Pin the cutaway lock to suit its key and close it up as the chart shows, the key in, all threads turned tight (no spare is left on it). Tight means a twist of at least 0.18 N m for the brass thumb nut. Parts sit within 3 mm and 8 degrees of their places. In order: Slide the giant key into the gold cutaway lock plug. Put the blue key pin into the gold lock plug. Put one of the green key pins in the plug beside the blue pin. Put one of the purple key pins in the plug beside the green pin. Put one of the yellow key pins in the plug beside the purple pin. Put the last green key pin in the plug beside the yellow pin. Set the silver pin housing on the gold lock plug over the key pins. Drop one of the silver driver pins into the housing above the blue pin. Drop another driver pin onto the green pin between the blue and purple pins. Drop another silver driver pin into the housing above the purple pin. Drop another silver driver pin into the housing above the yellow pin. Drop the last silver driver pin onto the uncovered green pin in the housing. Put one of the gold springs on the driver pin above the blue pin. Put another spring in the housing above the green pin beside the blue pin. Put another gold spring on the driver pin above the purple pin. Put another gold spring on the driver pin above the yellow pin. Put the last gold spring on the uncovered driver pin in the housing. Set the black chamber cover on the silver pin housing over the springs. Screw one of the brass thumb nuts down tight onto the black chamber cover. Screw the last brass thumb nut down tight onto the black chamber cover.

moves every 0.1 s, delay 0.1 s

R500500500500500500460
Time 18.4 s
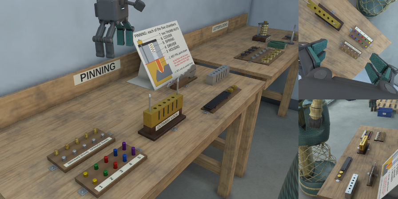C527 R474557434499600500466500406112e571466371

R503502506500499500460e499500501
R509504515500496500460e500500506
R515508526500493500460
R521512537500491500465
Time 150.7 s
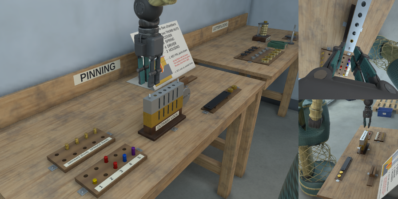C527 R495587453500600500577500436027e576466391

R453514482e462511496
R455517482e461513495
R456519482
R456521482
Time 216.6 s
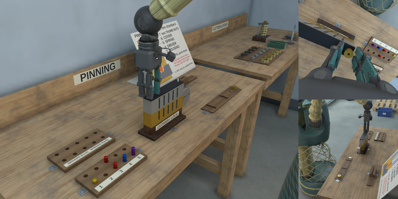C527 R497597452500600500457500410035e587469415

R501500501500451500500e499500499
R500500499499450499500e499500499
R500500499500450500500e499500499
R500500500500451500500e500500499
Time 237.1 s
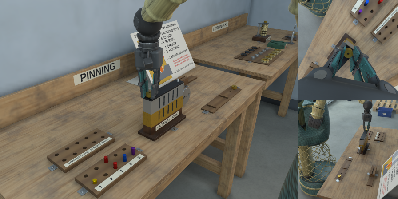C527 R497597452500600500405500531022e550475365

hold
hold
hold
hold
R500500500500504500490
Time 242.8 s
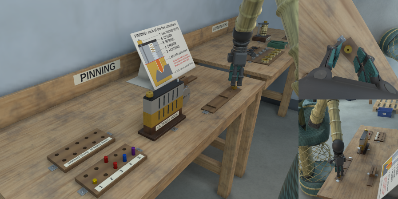C527 R602630547500600500492500400046e586493457

hold
hold
hold
hold
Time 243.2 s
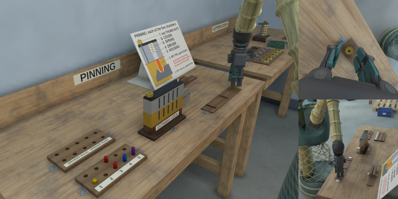C527 R603631547500600500492500400046e586493457

R500504499500500500492
R501511499
R501514500
R500512499
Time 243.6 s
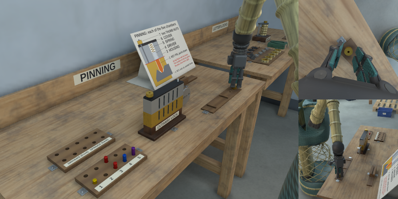C527 R603634547500600500492500400038e586494459

R499507498
R499503498
hold
hold
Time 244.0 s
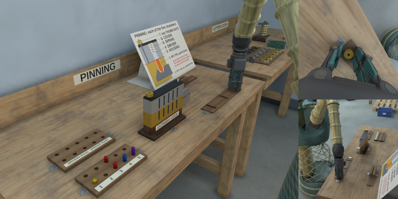C527 R603637547500600500492500400038e587495460

R500499499500500500479
hold
hold
hold
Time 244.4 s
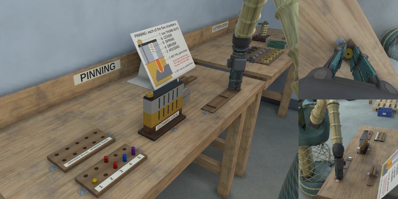C527 R603637547500600500492500400021e587496461

R500498500
R498490498
R495480495500499500500
R484472487500494500500e492483478
R473468478500489500500e489479471
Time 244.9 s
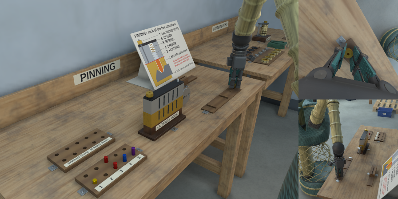C527 R602633546500600500493500400021e586493458

R466468471500487500500e489478468
R464470469500487500500
R463473469500487500500
R464476471499487500500e478488471
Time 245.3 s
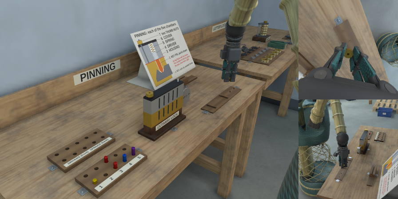C527 R588620536500600500511500401021e581483442

R464479474499487500500e476490470
R463482476499487500500e486489469
R464481472499487501500e493488468
R463477470500486501500e486489465
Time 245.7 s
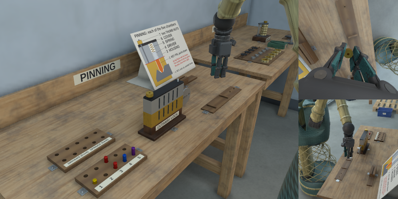C527 R572610523501600500531500405021e573477428

R462477469500486500500e479492463
R461479471499487500500e484493465
R462481472499487500500e493493468
R464480471499487501500e495493469
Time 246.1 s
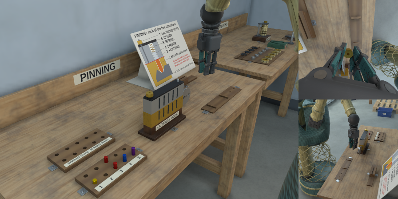C527 R555601510501600501550500413021e566473411

R462480470499487501500e484497465
R461482470499487500500e483499465
R461485471500487500500e491498470
R464487472500488501500e497497476
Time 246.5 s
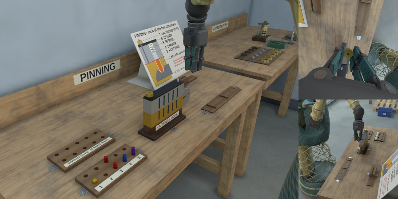C527 R539592496501600500566500425021e561472395

R470495476499491501500
R477504482499494500500
R487511491
R496512498500499501500
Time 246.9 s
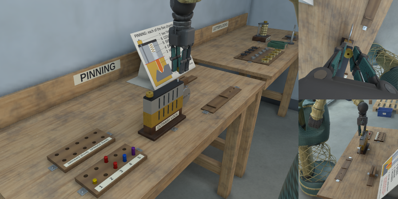C527 R526590486501600500576500436021e559471387

R500507500
R501502500500500500500
hold
hold
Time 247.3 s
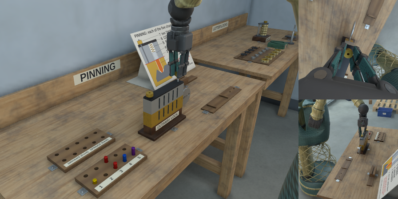C527 R525593485500600500577500436021e559471389

hold
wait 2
R500499499
hold
hold
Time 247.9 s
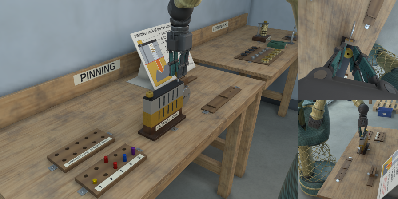C527 R525593485500600500577500436021e558471389

hold
R500500500
R500501500
R500503500
R500504499
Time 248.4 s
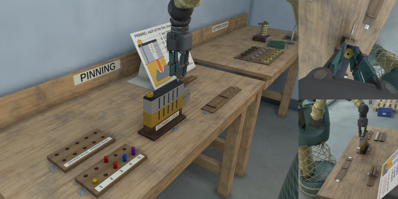C527 R525593485500600500577500436021e558471389

R500504499
R500503500
R500503500e497502501
R500504500e497502500
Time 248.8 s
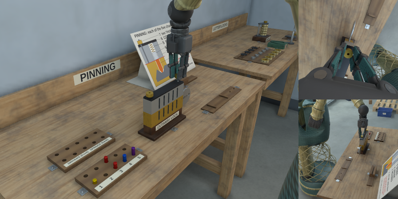C527 R525595485500600500577500436021e558472390

R500504499e498501501
R500504499e499500502
R500503500e499500502
R500501500e499501501
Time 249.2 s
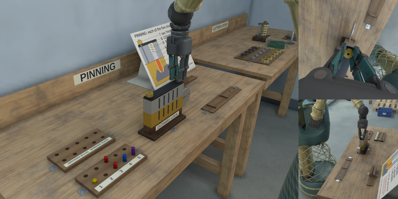C527 R525597485500600500577500436021e557472390

hold
hold
hold
R500500500500523500492
R500500500500546500500e459516478
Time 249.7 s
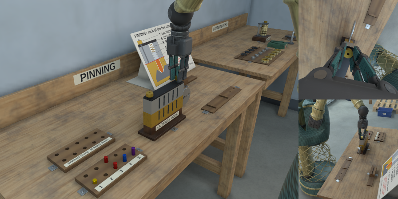C527 R525597485500600500577500436021e557472390

R499500500501555500500
R499500499501555499500e451525476
R499500500501551499500e454527479
R499500500501547499500e469520486
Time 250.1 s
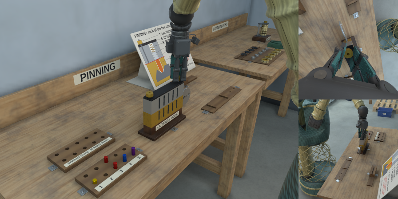C527 R525597485499600499512500401021e539480381

R499500500501546500500e486510494
R500500500500546500500e495503498
R499500500500546500500e499501499
R499500500501546500500e501499500
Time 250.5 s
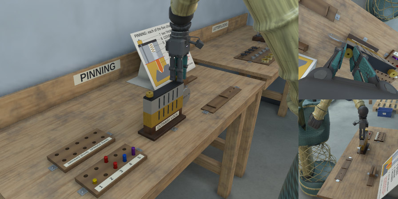C527 R525597485500600500444500417021e531485377

R499500500501545500500e502498500
R499500500500545500500e501499500
R499500500500545500500e500501500
R499500499500546500500e499500499
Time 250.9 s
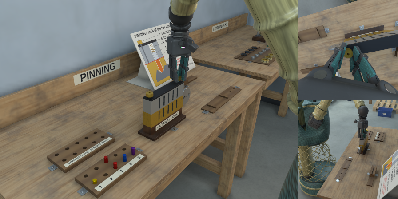C527 R525597485500600500404500473021e531485377

R499500499500546500500e500500500
R499500499501545500500e501499500
R499500499501545500500e502499500
R499500500500545500500e502499501
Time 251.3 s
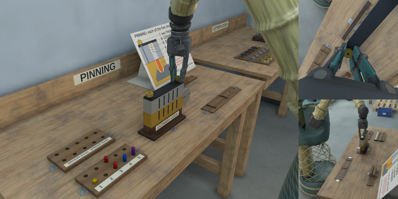C527 R525597485500600500409500541021e531485377

R499500500500545501500e501500501
R499500500501546501500e499500500
R499500500500546500500e500500500
R499500500500546500500e502499500
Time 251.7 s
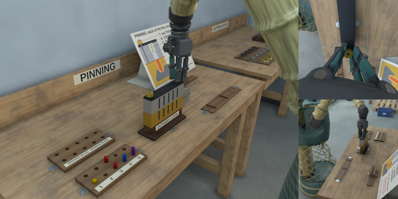C527 R525597485500600500456500590021e531485377

R499500500501545501500e502498500
R499500500501545501500e502498500
R499500500501545500500e501499499
R499500500500526500510e511493504
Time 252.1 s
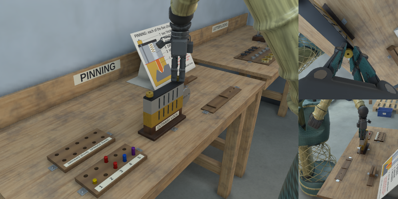C527 R525597485500600500524500597021e531485378

R499500500500486500504
R501500500500456500509e541476517
R501499500500447500500
R500499499500446500500
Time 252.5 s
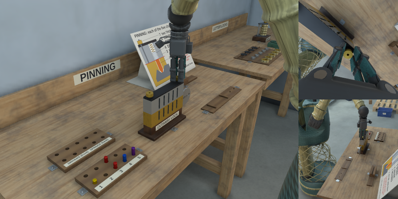C527 R525598485500600500515500599028e542479382

R500499499500445500500
R500499499499446500500
R501500500499446500500e551487532
R500500500500446500500
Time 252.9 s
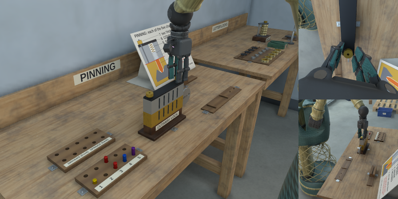C527 R525597485501600500437500577035e562471393

R500500500500446501500
R500499499499447500500
R500499500499449500500e530500523
R500500500500450500500e512500509
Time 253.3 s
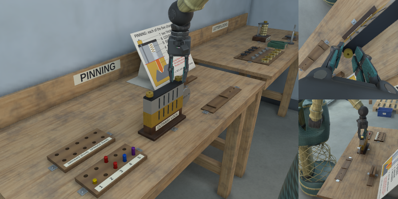C527 R525597485500600500400500505035e583468408

R499500499500451500500e502500502
R500499498500451500500e499500500
R501500500500451500500e499500499
R500500500500450500500e499500500
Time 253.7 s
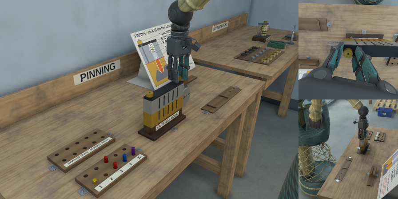C527 R525597485500600500424500435035e586468410

R499500499500450500500e499501500
R500499499500450500500e499500500
R501500500500451499500e499500500
R500500500500451499500e499500500
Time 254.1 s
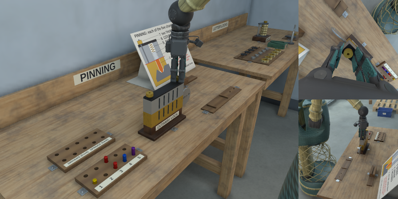C527 R525597485500600500490500400035e586468410

R499500500499450500500e499501500
R500499499499450500500e500500500
R500499499500450500495e500500499
R500500500500451500500e500500499
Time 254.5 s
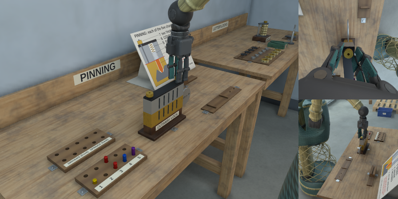C527 R525597485500600500562500421035e586468410

R500500500500454500500e500500500
R500500500500471500500e500499500
hold
hold
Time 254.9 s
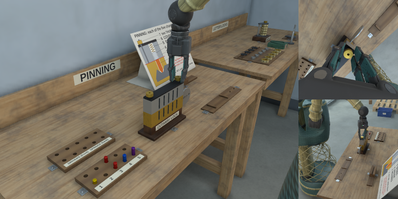C527 R525598485500600500596500472030e586468410

hold
hold
hold
R500499499500523500485
R500499499500546500500e459501470
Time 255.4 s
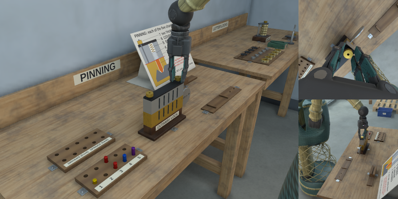C527 R525598485500600500595500469030e586468410

R498499498500554500500
R500499499501555500500
R500499500501555500500e448511467
R500499500500554499492
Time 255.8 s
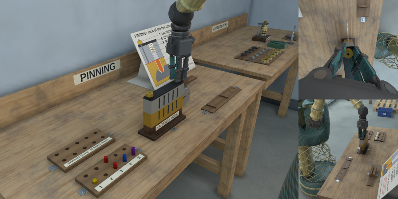C527 R525598485499600500541500409021e568469397

R499499500500554499500e448518471
R500499500501554499500
R499499500501554499500
R499499500501554499500e453526478
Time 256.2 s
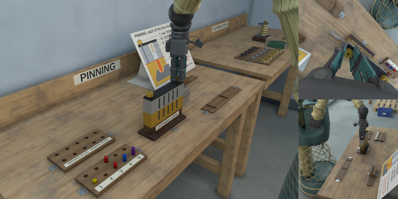C527 R525598485500600500460499408021e547476385

R499499500501551499500e462523482
R499499500501547499500e480512491
R499499500501545500500e493504497
R499499500501546500500e499500499
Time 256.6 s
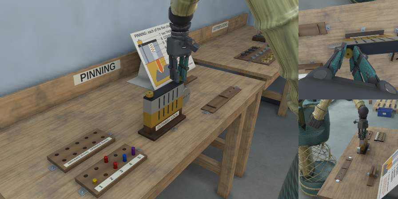C527 R525598485500600500408500461021e532485378

R499499500500545500500e502499500
R499499500500545501500e503499500
R499499500500545500500e501499500
R499499500500545500500e501499500
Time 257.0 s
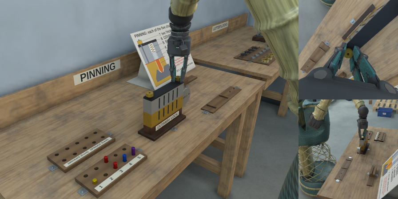C527 R525598485500600500404500530021e532485378

R499499500501546501500e501499500
R499499500501546500500e501499499
R499499500501545500500e503498500
R499499500501545501500e503498500
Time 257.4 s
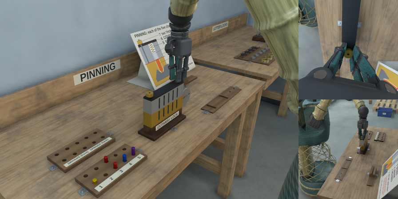C527 R525598485501600500446500584021e531485378

R499499500500545501500e501499500
R499499500500545501510e501499500
R499499500501518500504e513491504
R499499500500478500514
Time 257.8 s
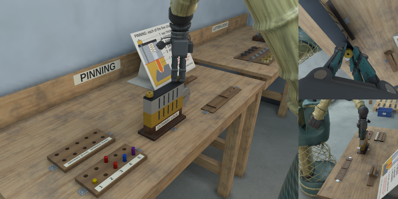C527 R525598485500600500507500600026e531485378

R502499499499453500500
R502500500500446500500
R500500500500445501500
R499499499499445500500
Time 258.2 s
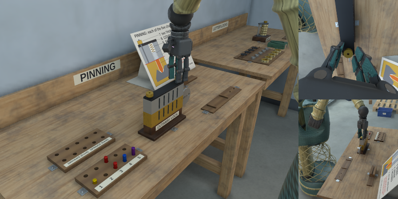C527 R525598485500600500442500582035e547476385

R501499500499445500500
R501500500500446500500
R500499500500446500500
R500499499499446500500
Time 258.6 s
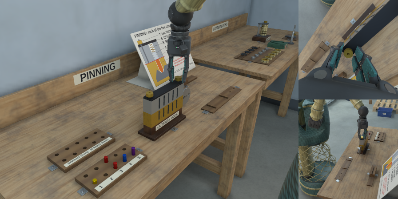C527 R525598485500600500401500511035e568469398

R500500500499448500500
R500500500500450500500e530500521
R500499499500450500500e511500507
R499499498500450500500e501500501
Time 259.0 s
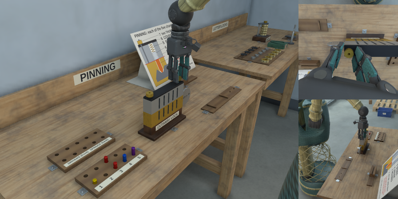C527 R525598485500600500423500436035e586468410

R499500499500451500500e499500500
R500500500499451500500e499501500
R501500500499451500500e499501500
R500500499500450500500e500500499
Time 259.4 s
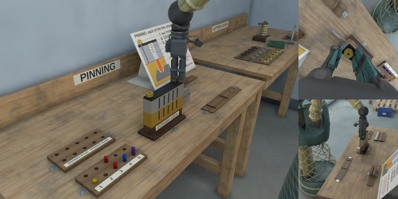C527 R525598485500600500488500401035e586468410

R500499499500450500500e500500499
R500499500500451500500e499500500
R500500500500451500500e499500500
R500500499500450500500e499500500
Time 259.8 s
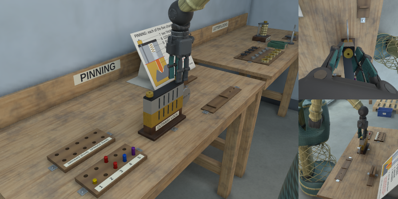C527 R525597485500600500560500420035e586468410

R500500499500450500500e500500500
R500499500500451500494e500500500
R500500500500451500500e499500500
R500500500500456500500e499500500
